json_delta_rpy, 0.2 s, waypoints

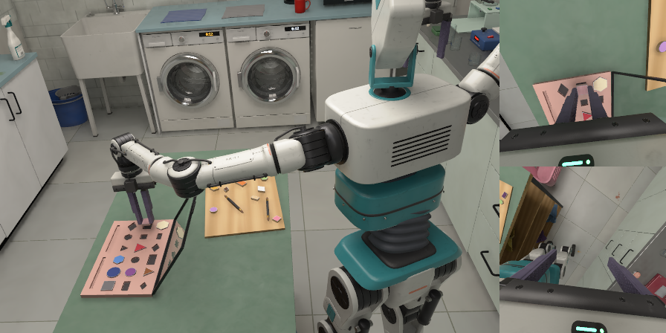R 314 -307 392, 0 0 -100, 0 -100 0, 128. L 391 647 41, -15 -1 -99, -42 -90 7, 26. Base. Camera -816 691 963, 79 -27 -55, -37 -92 -8

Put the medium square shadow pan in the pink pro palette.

{"right": {"position": {"x": 0.2, "y": 0.0, "z": 0.0}}, "left": {"position": {"x": -0.1, "y": -0.6, "z": 0.1}, "rotation": {"roll": 0.0, "pitch": 0.1, "yaw": -0.1}, "grip": 0.00}}
